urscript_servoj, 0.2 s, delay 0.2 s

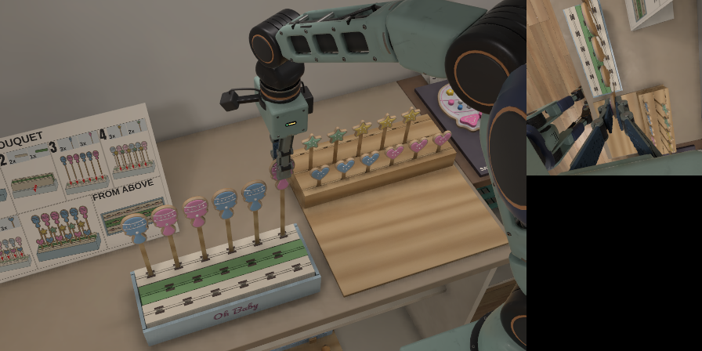R joints -33 21 -7 98 2 60 -65, 460 223 291, 1 0 -100, 100 0 1, 8. Torso joints 435. Base. Camera -210 452 1095, 62 -18 -76, -32 -95 -3
servoj([-0.5706, 0.3710, -0.1138, 1.7154, 0.0417, 1.0537, -1.1273])
rq_move(241)
set_torso([0.435])
set_base([0.000, 0.000, 0.0000])

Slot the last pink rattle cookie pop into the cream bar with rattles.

servoj([-0.5761, 0.3810, -0.1139, 1.7299, 0.0332, 1.0278, -1.1180])
rq_move(242)
